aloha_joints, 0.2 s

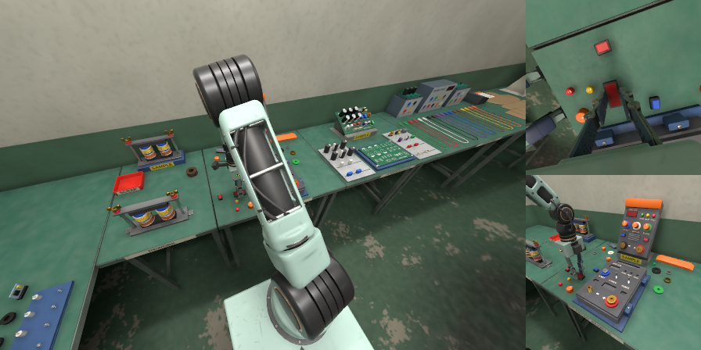R joints -12 41 -13 103 14 38 84, 522 12 31, -1 0 -100, 100 -6 -1, 29. Torso joints 324. Base. Camera -5 105 682, 64 -26 -72, -37 -93 0
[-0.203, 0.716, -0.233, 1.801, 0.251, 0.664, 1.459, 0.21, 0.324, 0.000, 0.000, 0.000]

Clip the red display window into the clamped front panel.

[-0.208, 0.699, -0.241, 1.789, 0.245, 0.693, 1.464, 0.10, 0.324, 0.000, 0.000, 0.000]
